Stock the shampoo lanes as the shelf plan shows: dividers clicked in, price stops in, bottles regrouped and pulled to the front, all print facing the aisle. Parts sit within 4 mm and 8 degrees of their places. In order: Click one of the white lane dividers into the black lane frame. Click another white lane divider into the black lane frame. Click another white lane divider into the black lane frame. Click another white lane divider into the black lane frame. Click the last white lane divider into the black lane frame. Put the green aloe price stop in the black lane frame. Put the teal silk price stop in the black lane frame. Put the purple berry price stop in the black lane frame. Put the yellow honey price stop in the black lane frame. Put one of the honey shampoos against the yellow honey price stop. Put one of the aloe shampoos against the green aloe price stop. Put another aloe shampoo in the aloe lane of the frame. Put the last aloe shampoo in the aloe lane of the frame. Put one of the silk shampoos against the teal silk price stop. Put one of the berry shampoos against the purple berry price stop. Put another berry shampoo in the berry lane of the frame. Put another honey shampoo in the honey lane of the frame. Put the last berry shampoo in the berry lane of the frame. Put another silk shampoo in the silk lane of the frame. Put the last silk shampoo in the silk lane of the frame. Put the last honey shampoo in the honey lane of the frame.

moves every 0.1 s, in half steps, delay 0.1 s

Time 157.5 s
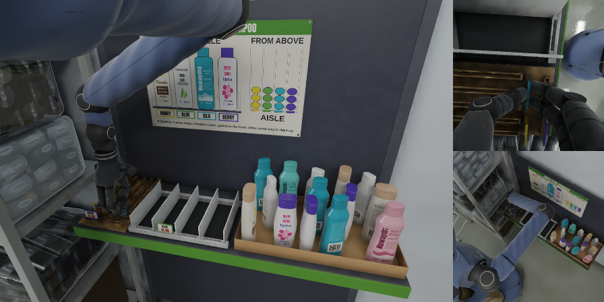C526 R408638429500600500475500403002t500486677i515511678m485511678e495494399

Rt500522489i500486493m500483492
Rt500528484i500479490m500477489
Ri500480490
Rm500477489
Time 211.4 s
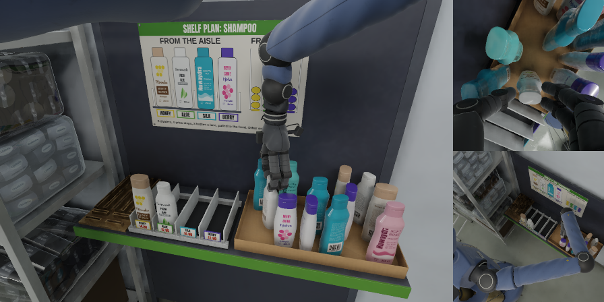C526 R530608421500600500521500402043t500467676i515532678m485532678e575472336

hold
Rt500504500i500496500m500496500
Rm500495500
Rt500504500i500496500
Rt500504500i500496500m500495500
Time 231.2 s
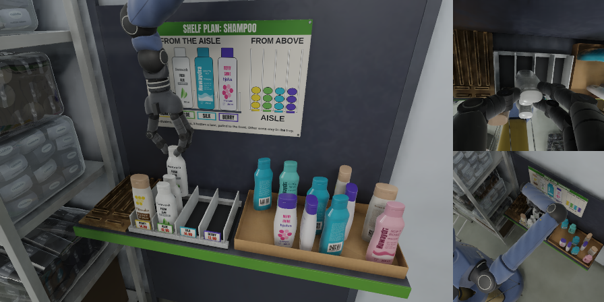C526 R455591438509600497596490474023t500476675i515524678m485519677e517445383

R496552488
R497546489
R495536490
R494524494
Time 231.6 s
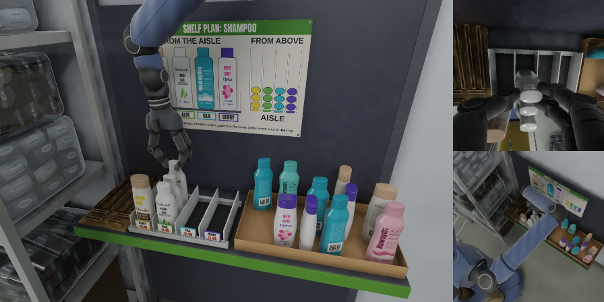C526 R455603436509600497596490473023t500476675i515524678m485519677e517453385

R496518495
R498514496e508526503
R498506499e509522501
hold
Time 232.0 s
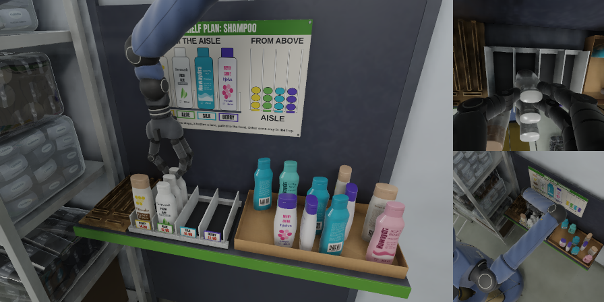C526 R455608436509600497596490473023t500477675i515524678m485519677e517457386

hold
hold
R497502498t500513495i500487496m500491497
Rt500499500i500499500m500499500
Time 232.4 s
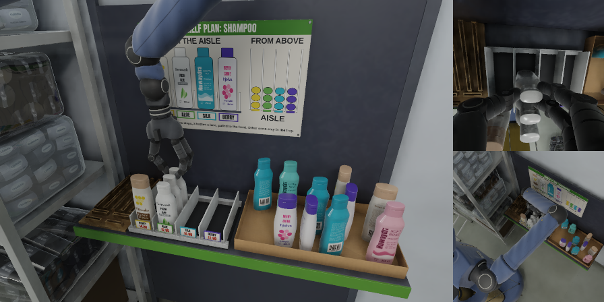C526 R455608436509600497596490473023t500477675i515524678m485519677e518458386

R498500496t500499500i500501500m500501500
Rt500498500i500503500m500503500
Rt500497500i500504500m500504500
Rt500492500i500507500m500512500
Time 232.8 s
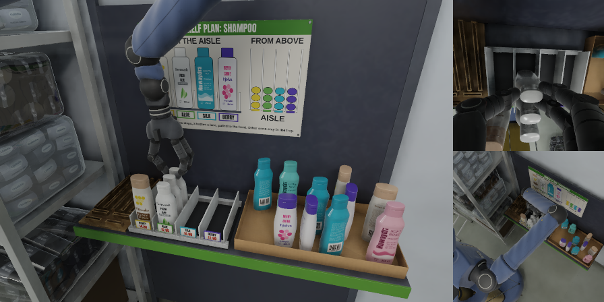C526 R455608436509600497596490473028t500474675i515527678m485521677e518458386

Rt500492501i500507500m500514501
Rt500495501i500506500m500513501
Ri500501500m500505500
Rm500500501
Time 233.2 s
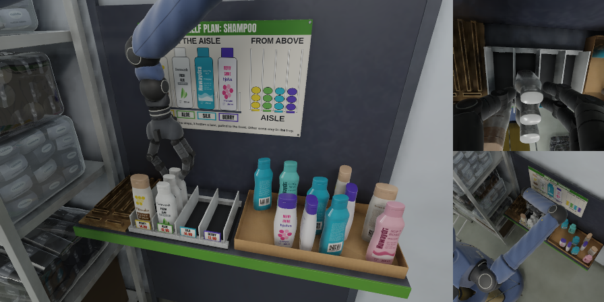C526 R455608436509600497596490473046t500466676i515535678m485534678e518458386

Rm500498500
hold
R498496499t500499500
R498494499
R497480498
R497460498
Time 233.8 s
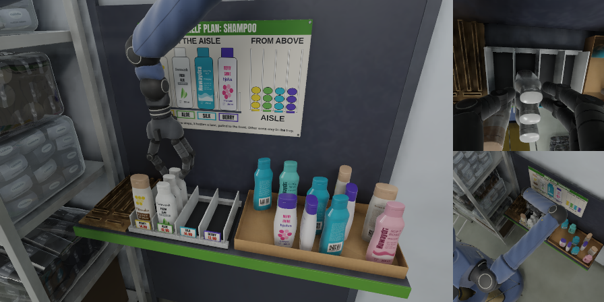C526 R455608436509600497596490473046t500465676i515534678m485533678e518458386

R509442496501508498500
R529434492500526500500
R562446485501550503500
R597470478502574501500
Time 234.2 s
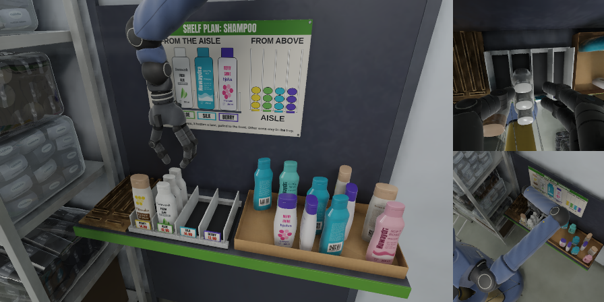C526 R459596434509600496591491460046t500465676i515534678m485533678e522452382

R619488473502590501500e606522432
R622496471501596503500e607526423
R620498471503596502500e603530419
R618498470503594499500e594532418
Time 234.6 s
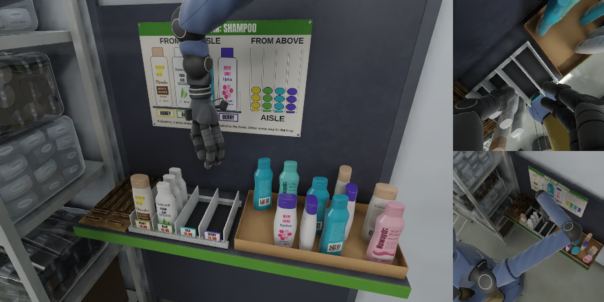C526 R485594429503600494546493412046t500465676i515534678m485533678e545454367

R620496471503594499500e587530415
R620496471503596499500e583530410
R620496471504596498500e576530409
R621498470502596497500e567530412
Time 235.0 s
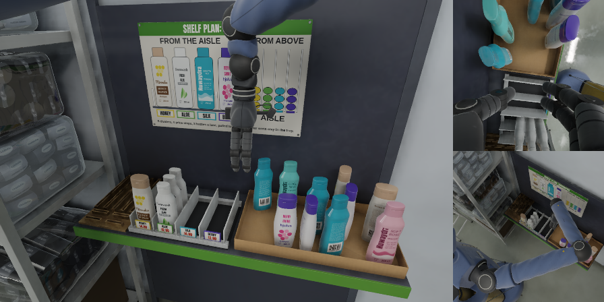C526 R512593423498600496475496403046t500465676i515534678m485533678e565460347

R620498471502594497500e558530416
R620498471502594497500e551530419
R618498470502594497500e544526423
R617498472500594496500e535524432
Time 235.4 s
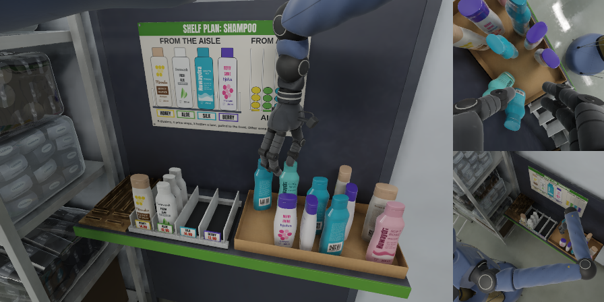C526 R540594417498600499417497444046t500465676i515534678m485533678e579466327

R603500475500582496500e525522449
R578502481500564496500
R547500489500540496500
R518498495499516497500
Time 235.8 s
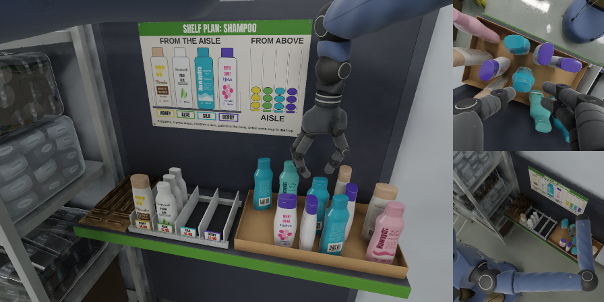C526 R561595412499600500400499497046t500465676i515534678m485533678e586470314

hold
hold
hold
hold
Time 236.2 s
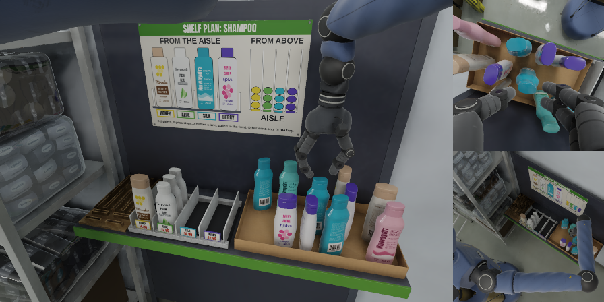C526 R562594412500600500400500500046t500465676i515534678m485533678e586470313

hold
R496496500
hold
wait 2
R504518498501514498500
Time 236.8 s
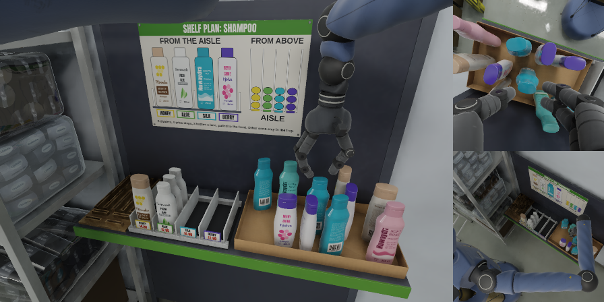C526 R562594412500600500400500500046t500465676i515534678m485533678e586470313

R509538496501528498500
R507544497500520500500
R501534498
R497516498502502501500
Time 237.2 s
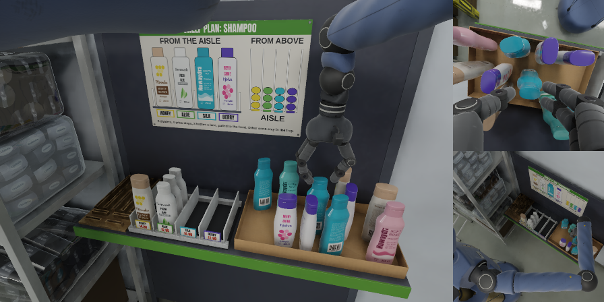C526 R564601412500600500401500513046t500465676i515534678m485533678e586474314

R497502498
hold
hold
Rt500504500i500496500m500496500
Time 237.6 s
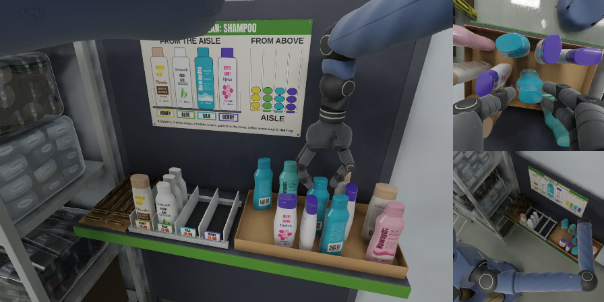C526 R564604412500600500401500514046t500465676i515534678m485533678e586476314

Ri500495500m500495500
Rt500505500m500495500
Rt500504500i500495500m500495500
Rt500504500i500495500m500495500
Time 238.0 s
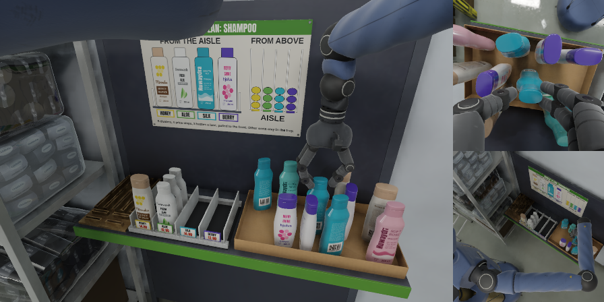C526 R564604412500600500401500514038t500469676i515529678m485529678e586476314

Rt500504500m500495500
Rt500504500i500499500m500495500
Rt500499500m500495500
Rt500505498i500495498m500496498
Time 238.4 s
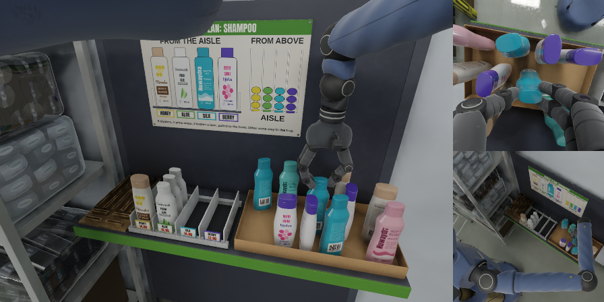C526 R564604412500600500401500514031t500473677i515527678m485524679e586476314

Rt500517494i500486496m500488496
Rt500522492i500483495m500485495
Rm500486495
Ri500483495m500485495
Rt500521492
Ri500482494m500485494
Rt500522491m500485494
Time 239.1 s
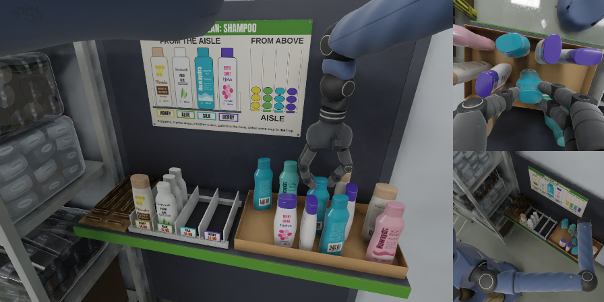C526 R564604412500600500401500514026t500475676i515525678m485521677e586476314

Ri500481494m500484494
hold
Rt500523490i500480493m500484494
Rt500524490m500483494
Ri500479493
R497490498t500525489m500482493
R497470498i500478492
R497442498t500526489m500481493e499472494
R497408498t500527488i500476491m500480492
